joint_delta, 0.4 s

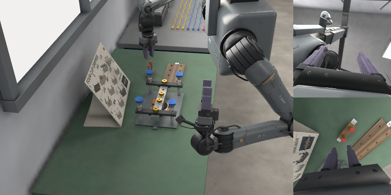R joints 90 92 -112 100 -68 -3 -26, 320 -569 154, 0 1 -100, -83 -55 0, 30. L joints -42 8 16 133 6 95 24, 175 293 479, -10 -31 95, 20 93 32, 94. Torso joints 568. Base. Camera 433 1377 1191, -4 -83 -56, -100 7 -4

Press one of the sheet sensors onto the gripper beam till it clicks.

R438477470378595543449500 L501499500500500500501500 B500500500
